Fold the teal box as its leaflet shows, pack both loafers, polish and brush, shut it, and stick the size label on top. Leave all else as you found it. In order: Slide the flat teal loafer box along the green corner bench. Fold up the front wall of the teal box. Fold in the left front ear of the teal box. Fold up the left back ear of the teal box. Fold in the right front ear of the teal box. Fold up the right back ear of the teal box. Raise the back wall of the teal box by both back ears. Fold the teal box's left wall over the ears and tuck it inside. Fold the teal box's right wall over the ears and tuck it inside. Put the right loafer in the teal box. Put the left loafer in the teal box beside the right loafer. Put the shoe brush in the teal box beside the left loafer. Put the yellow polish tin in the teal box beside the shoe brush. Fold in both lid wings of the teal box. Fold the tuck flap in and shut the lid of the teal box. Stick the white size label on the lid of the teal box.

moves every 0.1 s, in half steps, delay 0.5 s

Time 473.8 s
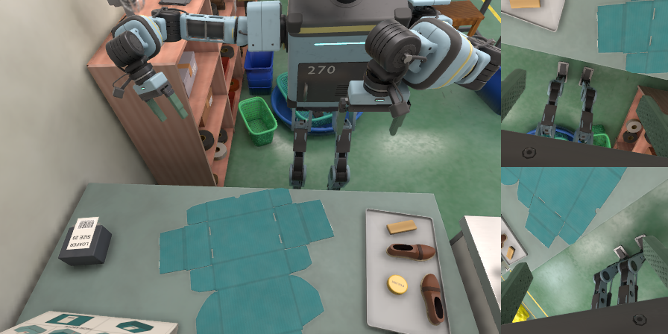C552 R426646408539587470427549548110e414620498 L553631371500600500401500511110e617609399

R589550420501484504500e530534407
R594544425500482508500e535522406
R592534431500480515500e539508407
R587528436499478520500e542496410
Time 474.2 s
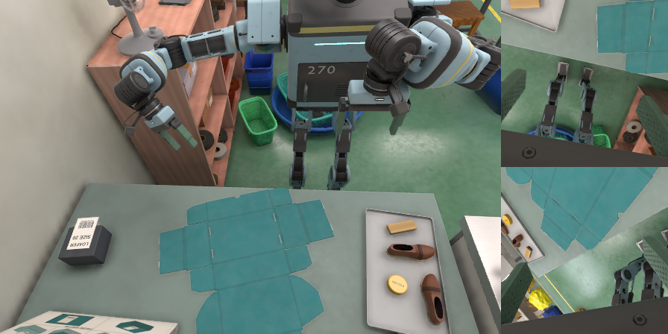C552 R434663394551581471435559548110e414638484 L553632371500600500401500511110e617609399

R580518440496478524500e544486416
R572514446495478526500e546478425
R564508452495478528500e547472431
R555500456492480529500e545468437
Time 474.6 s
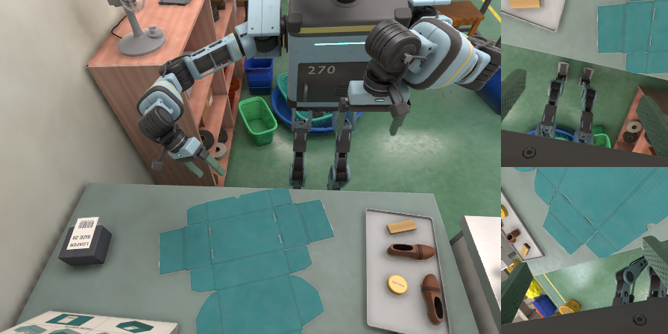C552 R454675376554582479429557540110e421646463 L553631371500600500401500511110e617609399

R548498459492482531500e543466445
R541492463492484529500e544464451
R533486467491486527500e542464459
R526484470491488527500e537466468
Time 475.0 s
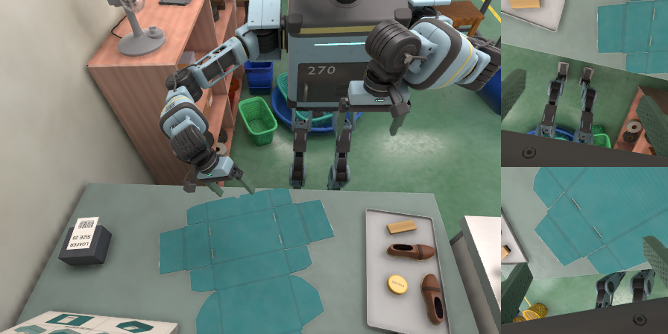C552 R469680364544589485416546528110e430644444 L553632371500600500401500511110e617609399

R521488474492490523500e532470471
R516488477493490519500e526474478
R513484481494492517500e523476483
R510486486495496513500e518482488
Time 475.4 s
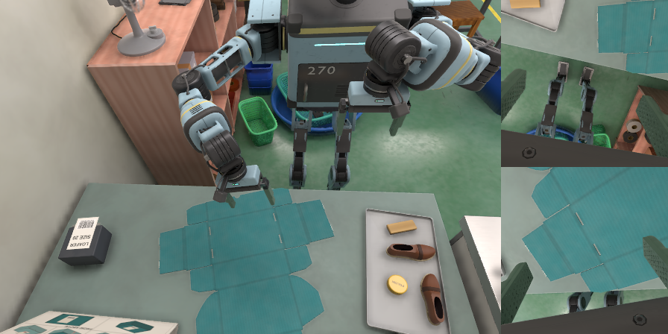C552 R482679353523596486404524512110e440637432 L553632371500600500401500511110e617610399

R504492493498498508500e512488493
R503496497499498504500
hold
hold
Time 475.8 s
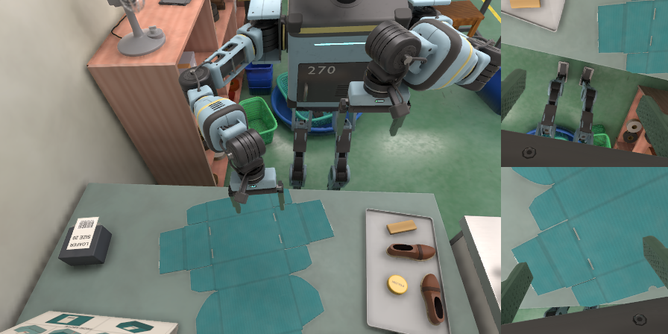C552 R487676347507598482400507502110e448630425 L553632371500600500401500511110e617610399

hold
hold
hold
B500497500
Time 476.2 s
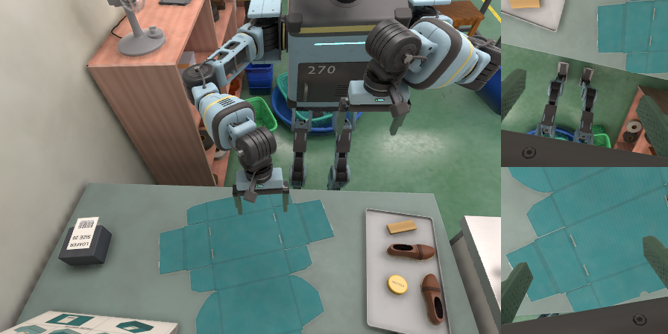C552 R488674345500598479400500500110e451627423 L553631371500600500401500511110e617609399

B500493500
B500488500
B500483500
B500479500
B500476500
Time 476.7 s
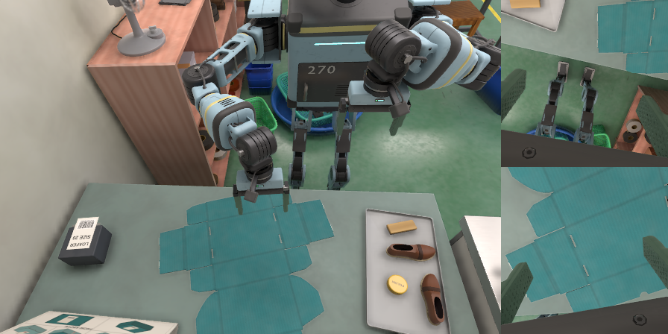C552 R488674345500598479400500500110e451627423 L553632371500600500401500511110e617609399

B500472500
B500469500
B500467500
B500465500
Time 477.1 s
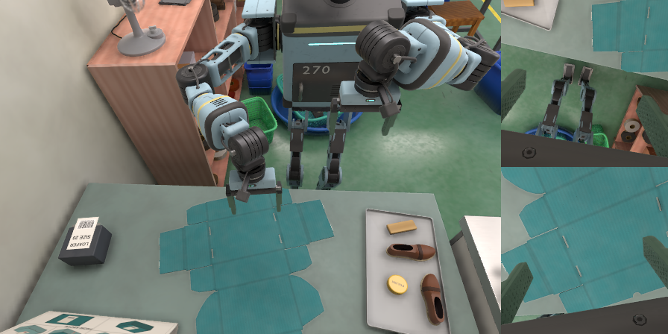C552 R483674346500598479400500500110e446627424 L547632371500600500401500511110e612609400

B500464500
B500463500
B500463499
B500463499
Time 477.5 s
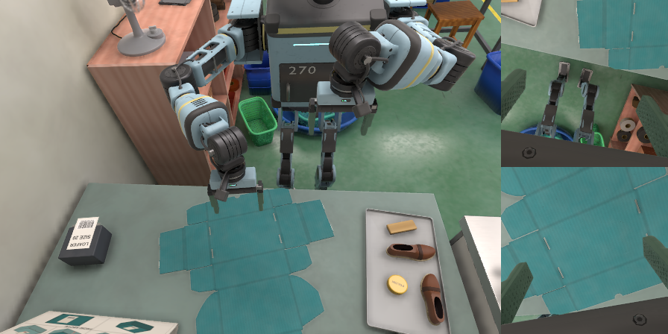C552 R470674347500598479400500500110e434627425 L535632373500600500401500511110e600609401

B500464500
B500465500
B500467500
B500470500
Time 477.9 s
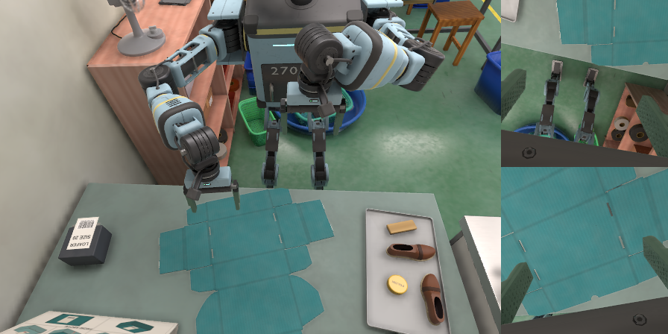C552 R454674349500598479400500500110e418627427 L519632374500600500401500511110e585609403

B500473500
B500477500
B500481500
B500485500
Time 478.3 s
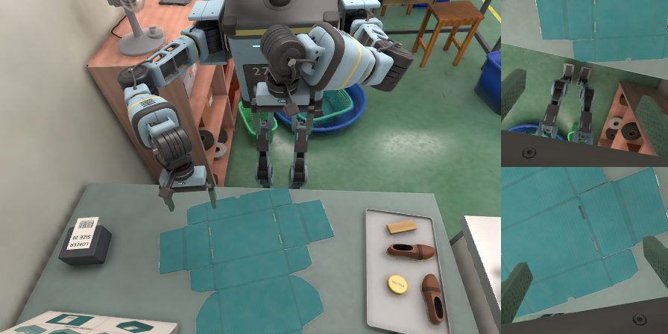C552 R438674350500598479400500500110e402627429 L503632376500600500401500511110e569609404

B500489500
B500494500
hold
R502500499
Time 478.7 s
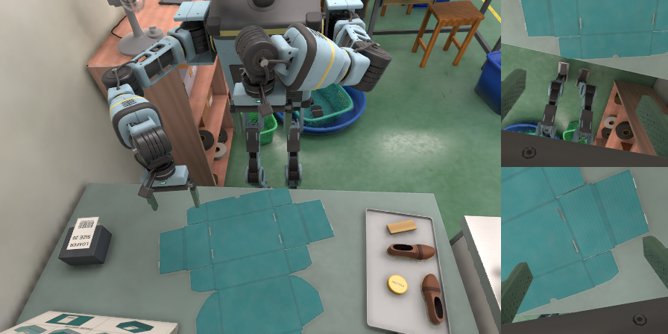C552 R427674352500598479400500500110e390627430 L491632377500600500401500511110e557609405

hold
hold
hold
R500524500500500500480 L507526498498496499491e521500499
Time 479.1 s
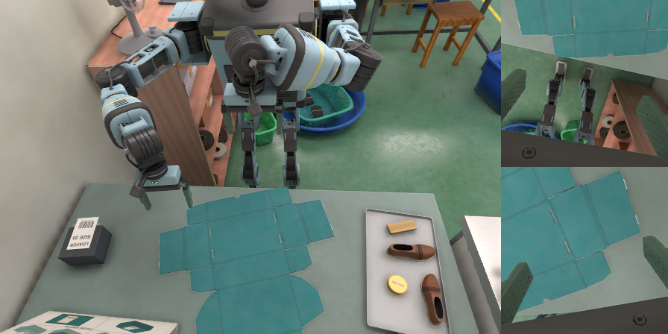C552 R423674352500598479400500500110e385627430 L487632378500600500401500511110e552609406

R500546500500500500460 L518554494496490499475e544500499
R500562500500500500460 L529576491494486500500e558504499
R500562500500500500460 L534590490492484500478e562502501
R499564502500500500462 L535596491492484500500e556518500
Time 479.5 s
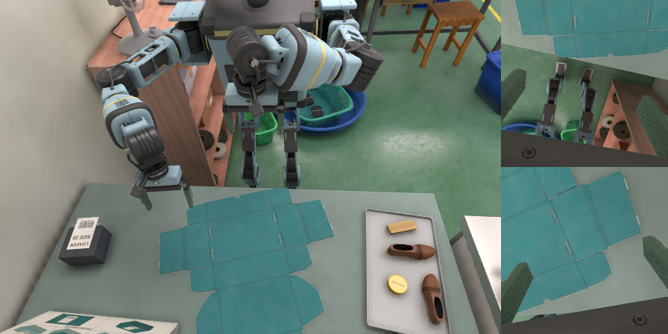C552 R423674352500598479400500500110e386627430 L488632378500600500401500511110e552609406

R499566502500500500460 L536598489492484498483e546536497
R498566499500500500466 L534598488494484498500e540544498
R498566499500500500463 L534598488492484500483e537546499
R500558500 L536598489492482500500e537546501
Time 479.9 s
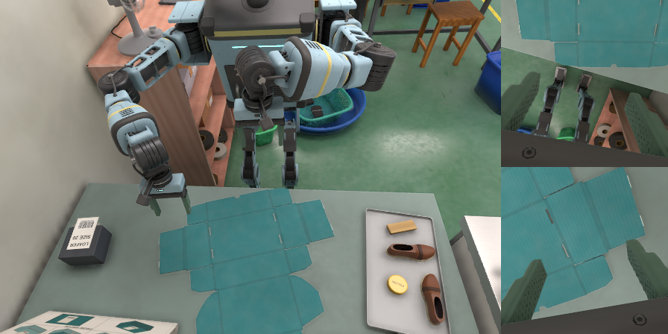C552 R423685352500598480400500500073e385631430 L492645376501600496400501503078e560610406

R499548502 L535598491492482500483e532546502
R500528500 L534598490492484500500e528546503
L534598488492484498484
R502500501 L536598489492482498500
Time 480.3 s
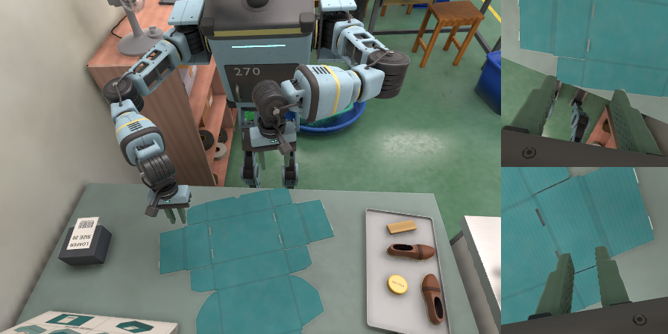C552 R422699352500598480400500500015e386637430 L500666374502600491400502490047e570616405

L535594491492484500491
L529578493494488500500
L520556495496490499500e507522504
L511528497
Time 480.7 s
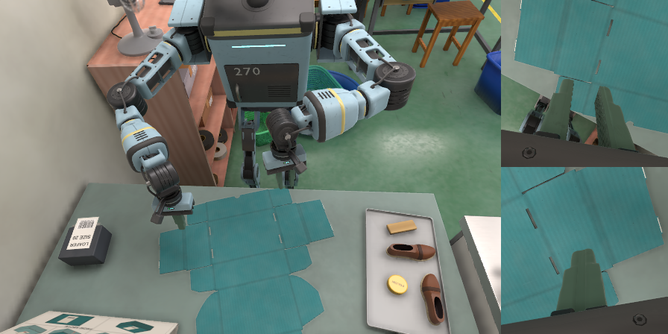C552 R422707352500598480400500500000e387642430 L508688372504599485403501478017e577626406

hold
L500500500
hold
R499502496498500499500 L501502496
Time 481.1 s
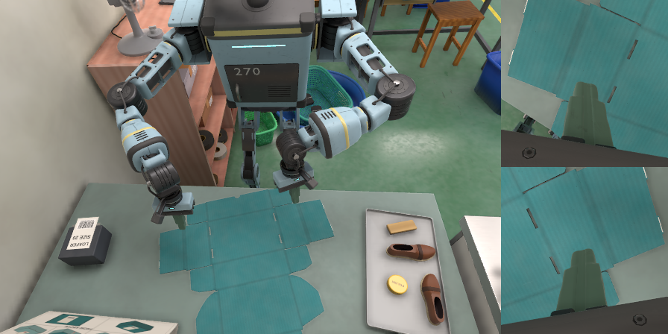C552 R423707352500598480400500500000e387642430 L514707370507598481406500467000e582637407

R499514481490504499500 L508516477496494499500
R499528465481508501500 L515534456492490498500
R499540448475510502500 L525552436491486496500
R498544437470512503500 L532560424491484496500
R496546435468514504500 L533564420491482496500
